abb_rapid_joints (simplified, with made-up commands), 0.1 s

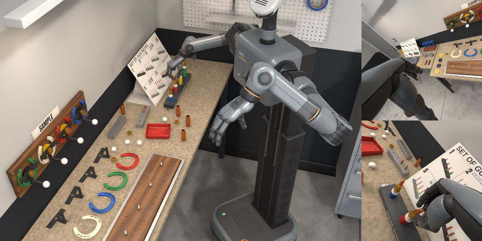R joints -57 41 36 111 74 -43 -21, 204 -625 998, -2 1 -100, 98 -21 -2, 18, tips 17 29 124, 25 64 125, 6 64 124, -13 40 66. L joints 14 84 27 123 86 -97 34, 471 380 1431, 0 0 -100, -100 0 0, 96, tips 17 13 122, 29 -106 123, 6 -107 125, -18 -107 121. Torso joints 857. Base. Camera 1051 1259 2318, -33 -71 -63, -90 44 -3
T_ROB_R: MoveAbsJ [-56.9,40.9,36.1,110.7,74.4,-43.3,-21.3], v10, fine, tool0;
T_ROB_R: g_MoveTo 18.3;
T_ROB_R: Set_thumb [17.3,29.3,123.5];
T_ROB_R: Set_index [25.0,64.0,124.7];
T_ROB_R: Set_middle [5.6,64.3,124.4];
T_ROB_R: Set_ring [-13.1,39.8,66.2];
T_ROB_L: MoveAbsJ [13.8,84.5,27.2,122.8,85.8,-96.6,33.6], v10, fine, tool0;
T_ROB_L: g_MoveTo 96.0;
T_ROB_L: Set_thumb [16.9,12.7,121.9];
T_ROB_L: Set_index [29.1,-106.0,123.5];
T_ROB_L: Set_middle [5.6,-106.9,124.6];
T_ROB_L: Set_ring [-18.0,-107.0,121.0];
Set_torso [856.6];
Set_base [0.0,0.0,0.0];

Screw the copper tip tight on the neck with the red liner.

T_ROB_R: MoveAbsJ [-54.1,43.5,39.1,104.9,89.6,-51.1,-44.2], v300, fine, tool0;
T_ROB_R: g_MoveTo 18.6;
T_ROB_R: Set_thumb [17.4,29.4,123.5];
T_ROB_R: Set_index [25.2,63.9,124.8];
T_ROB_R: Set_middle [5.6,64.5,124.7];
T_ROB_R: Set_ring [-13.4,39.6,65.7];
T_ROB_L: MoveAbsJ [13.5,84.2,27.5,122.9,85.7,-96.7,33.5], v20, fine, tool0;
Set_torso [857.5];
